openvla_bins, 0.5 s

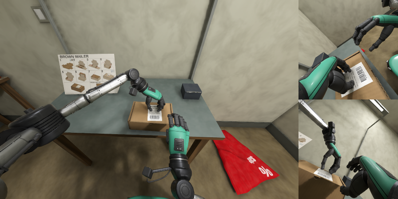R 90 111 450, 0 -23 97, 12 -96 -23, 58, tips 15 10 124, 21 83 125, 4 83 125, -12 83 122, -27 86 110. L 30 53 547, 3 80 60, -100 2 2, 30, tips 15 -27 124, 21 -67 125, 4 -78 129, -12 -67 121, -27 -69 110. Base. Camera 1299, -1 -75 -66

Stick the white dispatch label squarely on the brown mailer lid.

205 104 140 128 128 128 160 128 128 128 128 128 128 128 128 128 128 128 128 128 128 128 128 138 133 128 129 127 64 128 126 128 128 129 128 128 133 127 128 128 128 128 128 128 128 128 128
